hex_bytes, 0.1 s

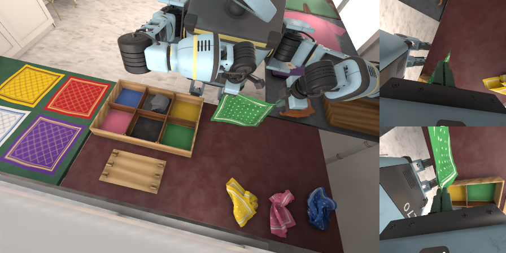R 196 504 473, 9 95 30, -21 31 -93, 2. L 404 507 426, 6 95 31, 1 31 -95, 2. Base. Camera 793, 7 86 51, 100 -9 0

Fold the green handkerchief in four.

81184B846800800800FCF7E68458387E48047FBFEA800800800
